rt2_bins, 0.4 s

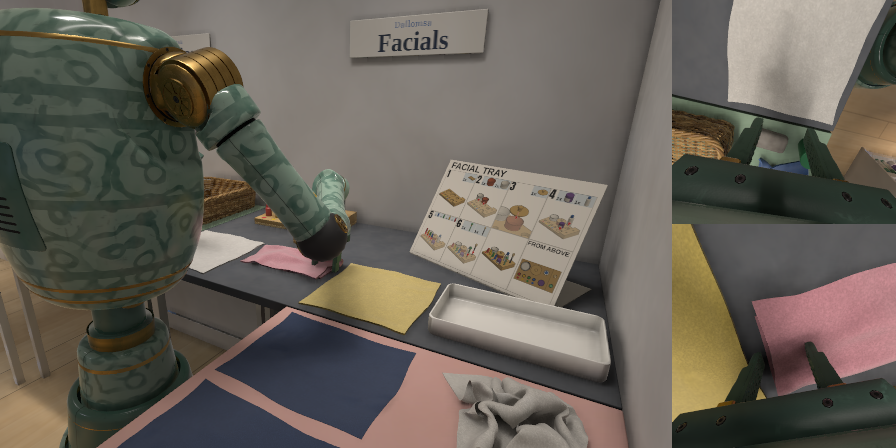R 419 -248 19, 0 8 -100, 3 100 8, 54. L 357 230 144, 0 1 -100, -100 -2 -1, 54. Base. Camera -417 -748 448, 83 47 -31, 49 -87 1

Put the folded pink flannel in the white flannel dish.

0 128 128 126 128 128 128 130 128 128 128 128 128 128 130 128 128 128
